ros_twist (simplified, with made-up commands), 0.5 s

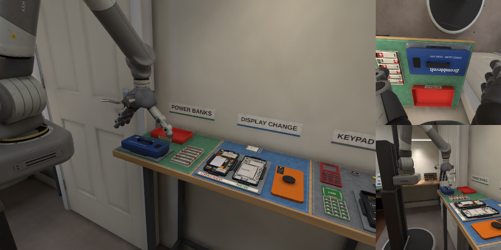R 420 -98 87, 0 0 -100, -15 99 0, 152, tips 0 -120 156, 30 118 160, 0 118 160, -30 118 160. Base. Camera -101 -705 406, 75 56 -35, 61 -79 2

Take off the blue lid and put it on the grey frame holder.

twist: {linear: {x: 0.000, y: -0.001, z: -0.103}, angular: {x: 0.01, y: 0.01, z: 0.02}}
gripper: {position: 0.152}
thumb: {thumb_x: 0.000, thumb_y: 0.025, thumb_z: 0.021}
index: {index_x: 0.000, index_y: -0.015, index_z: 0.009}
middle: {middle_x: 0.000, middle_y: -0.015, middle_z: 0.009}
ring: {ring_x: 0.000, ring_y: -0.015, ring_z: 0.009}
cmd_vel: {linear: {x: 0.000, y: 0.000}, angular: {z: 0.000}}
